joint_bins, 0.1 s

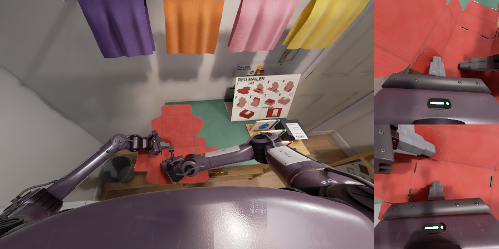R joints 45 18 -107 95 -9 -68 105, 375 60 863, 56 13 -82, 22 -98 -1, 0. L joints 17 42 -45 89 -44 -6 24, 453 90 884, 23 -66 -72, -95 -32 0, 0. Torso joints 888. Base. Head -5 56. Camera 124 -5 1587, 56 -5 -83, -9 -100 0

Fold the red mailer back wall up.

128 128 128 128 128 128 128 0 128 128 128 128 128 128 128 0 128 128 128 128 128 128
